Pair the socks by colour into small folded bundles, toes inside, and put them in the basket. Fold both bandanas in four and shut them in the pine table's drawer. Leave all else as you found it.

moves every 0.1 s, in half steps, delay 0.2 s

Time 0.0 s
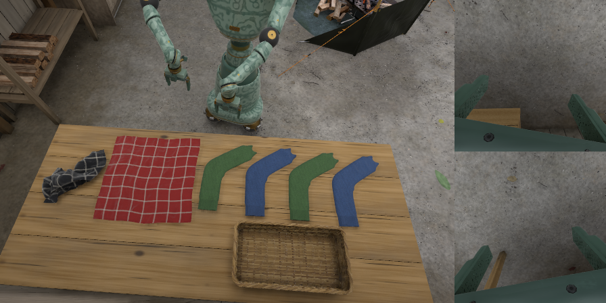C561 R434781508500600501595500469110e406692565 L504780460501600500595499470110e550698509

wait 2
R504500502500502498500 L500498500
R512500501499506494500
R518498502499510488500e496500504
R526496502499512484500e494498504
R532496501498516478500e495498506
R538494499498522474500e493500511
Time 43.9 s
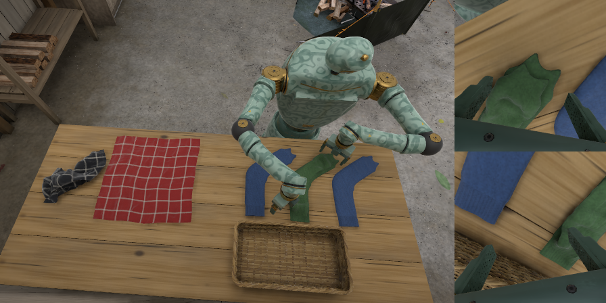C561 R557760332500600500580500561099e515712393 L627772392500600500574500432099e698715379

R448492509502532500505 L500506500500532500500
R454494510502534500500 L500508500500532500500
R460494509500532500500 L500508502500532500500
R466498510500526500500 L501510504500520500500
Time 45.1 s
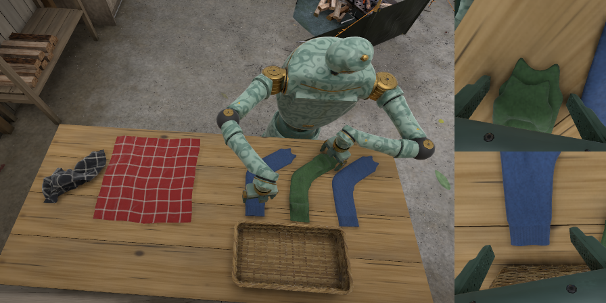C561 R535758336500600500599500513104e503709401 L627780392500600500544501410105e699725380

R500500502
L500504502498498500489
hold
L500504500498500500500
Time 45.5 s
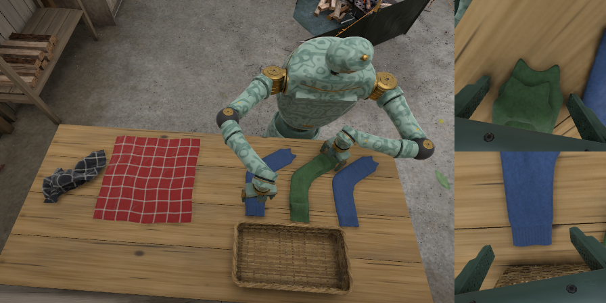C561 R534758336500600500599500511104e503709401 L627780393500600500545501411095e698725380

L500504500500500500500
hold
L500504500498500500490
hold
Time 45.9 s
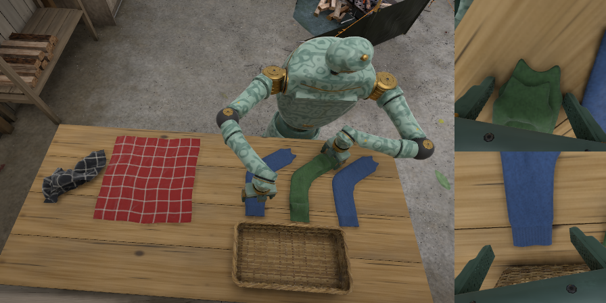C561 R534758336500600500599500511104e503709401 L627780393500600501544501410093e698725380

L500504500498500500490
hold
L502504500498500500497
hold
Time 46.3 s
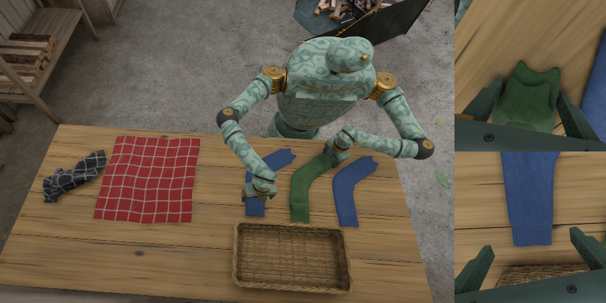C561 R534758336500600500599500511104e503709401 L627780392500600501544500410074e698725380

hold
L502504500498500500490
hold
L500504500
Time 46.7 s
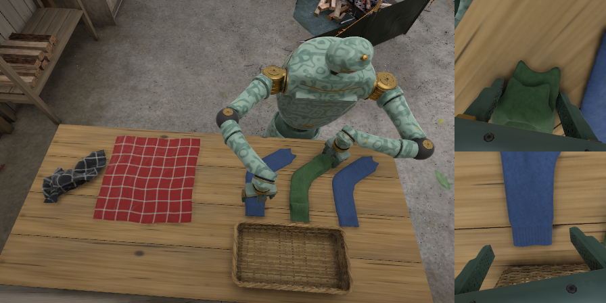C561 R534758336500600500599500511104e503709401 L627780392500600500544500410061e698725380

L500504500498500500490
hold
L502502500498500500490
hold
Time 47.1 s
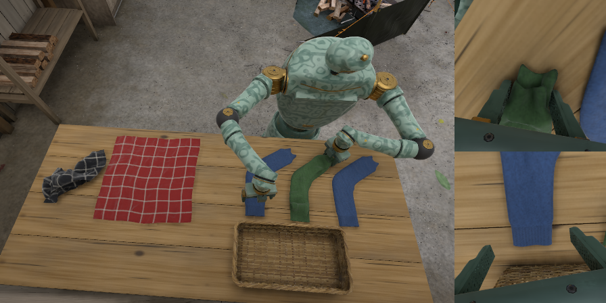C561 R534758336500600500599500511104e503709401 L627780393500600500544501410052e698725380

L502502500498500500490
hold
L500502500498500500497
hold
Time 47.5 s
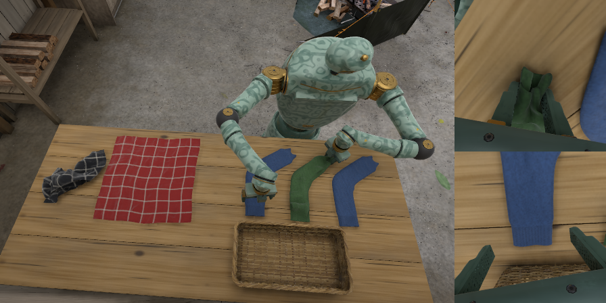C561 R534758336500600500599500511104e503709401 L627780392500600500544500410033e698725380

L500502500500500500492
hold
L502502500500500500497
L502502500498500500490
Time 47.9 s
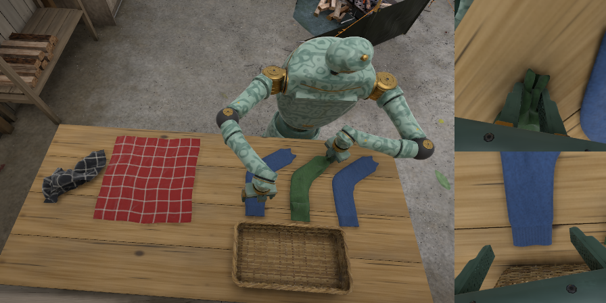C561 R534758336500600500599500511104e503709401 L627780393500600500544501410021e698725380

hold
hold
L500502502500500500494
L500502502500500500494
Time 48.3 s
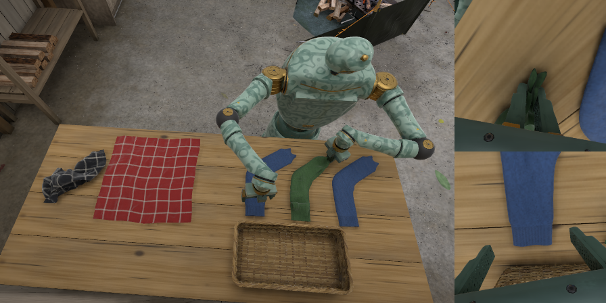C561 R534758336500600500599500511104e503709401 L627780392500600500544500410011e698725380

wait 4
L500500502500498500500
L498494500
L494484499500496500500e494496497
L488470496500494500500
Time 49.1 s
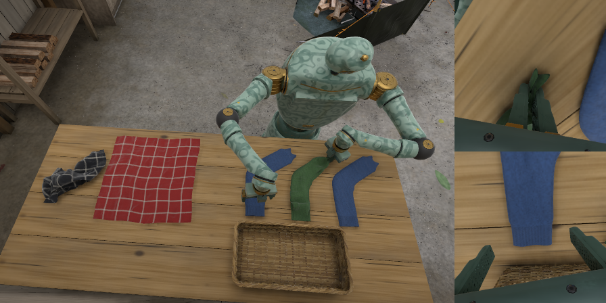C561 R534758336500600500599500511104e503709401 L627780392500600500545500411007e698725380

L483456493
L479442490500496500500
L479442492500496500500
L487462496500496500500
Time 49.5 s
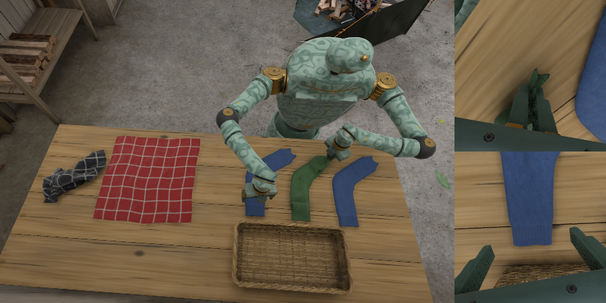C561 R534758336499600500599500511104e503709401 L624773391500600500547500412007e696721379

hold
L500498502
hold
hold
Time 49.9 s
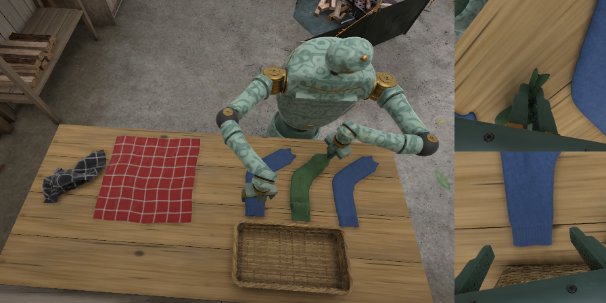C561 R534758336499600500599500511104e503709401 L622767390500600500549500413007e693713378

hold
L488482496500492500500
L475464492500486500500
L465456488500482500500e468466497
L466458486500482500500e468472497
L466462484500482500500
